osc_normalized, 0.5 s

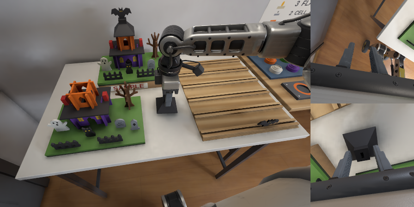R 437 -166 55, 0 0 -100, -97 24 0, 48. L 329 402 167, 0 -1 -100, 17 -98 1, 34. Base. Head -17 50. Camera 114 -23 438, 61 -19 -77, -29 -96 0

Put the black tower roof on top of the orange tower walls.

[0.002, -0.002, -0.001, 0.000, 0.000, -0.013, 0.86, 0.000, 0.000, 0.000, 0.000, 0.000, 0.000, 0.38, 0.000, 0.000, 0.000, 0.000, 0.000]
